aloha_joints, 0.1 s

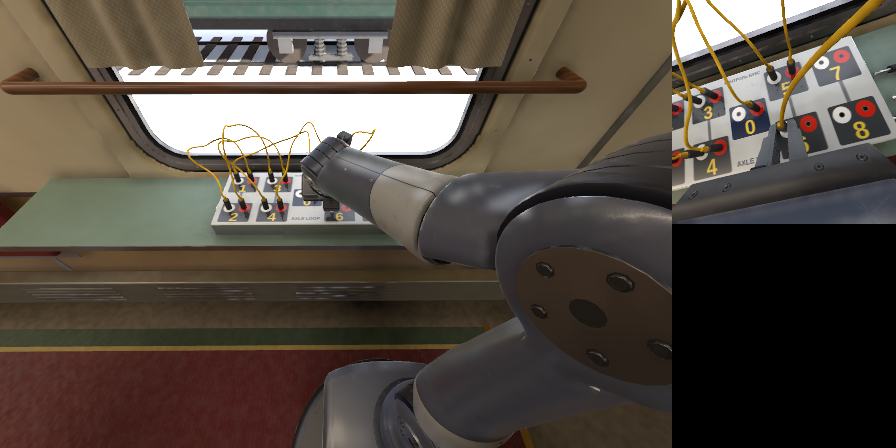R joints -29 9 103 -25 40 45, 472 163 82, 57 0 -82, 1 -100 0, 13. Torso joints 299. Base. Head 0 50. Camera 18 154 521, 65 0 -76, 0 -100 0
[-0.515, 0.156, 1.793, -0.441, 0.701, 0.777, 0.12, 0.299, 0.000, 0.000, 0.000, 0.000, 0.865]

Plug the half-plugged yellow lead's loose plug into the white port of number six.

[-0.515, 0.156, 1.792, -0.443, 0.703, 0.778, 0.00, 0.299, 0.000, 0.000, 0.000, 0.000, 0.865]
